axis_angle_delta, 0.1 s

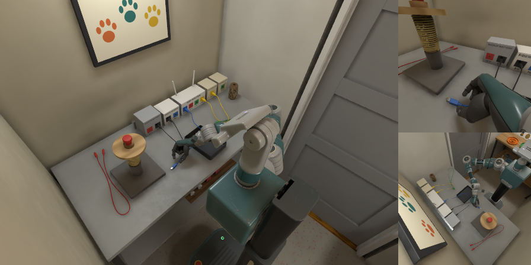R 449 -40 40, -10 55 -83, 98 18 0, 14, tips 15 27 125, 15 67 125, 6 44 74, -10 41 66, -21 39 59. Base. Camera -103 376 961, 48 -49 -73, -70 -72 2

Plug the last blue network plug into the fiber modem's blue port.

position: -0.1 0.4 -0.3; rotation: 0.11 0.12 -0.99 0.5; thumb: 0.0 -0.1 0.0; index: 0.0 0.0 0.0; middle: 0.0 0.0 0.0; ring: 0.0 0.0 -0.1; little: 0.1 0.0 0.0
base: 0.0 0.0 0.0
